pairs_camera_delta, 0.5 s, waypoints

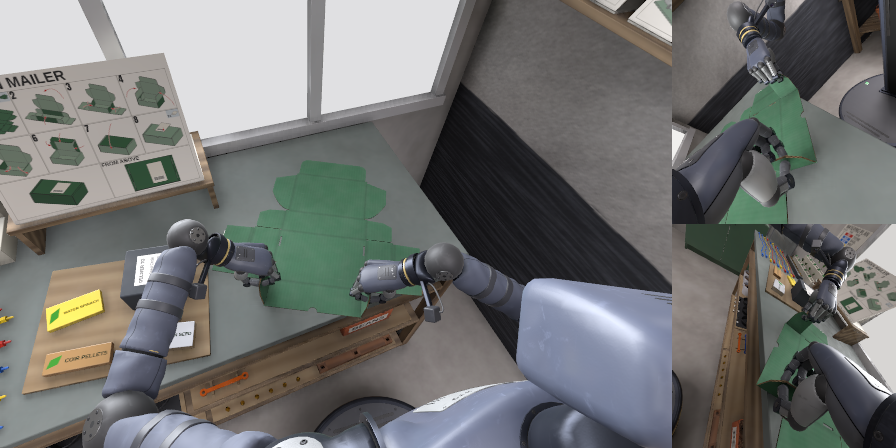R 70 176 818, -18 57 80, -98 -18 -9, 0, tips 18 35 107, 19 53 108, 6 44 74, -10 40 66, -22 39 60. L -171 140 823, 2 58 81, -99 12 -6, 0, tips 18 -35 107, 19 -53 108, 6 -43 74, -10 -40 66, -21 -39 60. Base. Camera 810, 7 -59 -81

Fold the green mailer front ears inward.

R: position x=+14 y=-6 z=+5 rotation rx=+0.0 ry=-1.7 rz=-1.7 thumb thumb_x=+3 thumb_y=+21 thumb_z=-14 index index_x=+5 index_y=-19 index_z=-16 middle middle_x=+0 middle_y=+0 middle_z=-3 ring ring_x=+0 ring_y=+0 ring_z=-3 little little_x=+1 little_y=+0 little_z=-2 | L: position x=+15 y=+3 z=-1 rotation rx=+0.2 ry=-1.3 rz=-1.9 thumb thumb_x=+3 thumb_y=-20 thumb_z=-13 index index_x=+5 index_y=+20 index_z=-15 middle middle_x=+0 middle_y=+0 middle_z=-3 ring ring_x=+0 ring_y=+0 ring_z=-3 little little_x=+0 little_y=+0 little_z=-3 | base forward=+0 left=+0 turn_left=+0.0
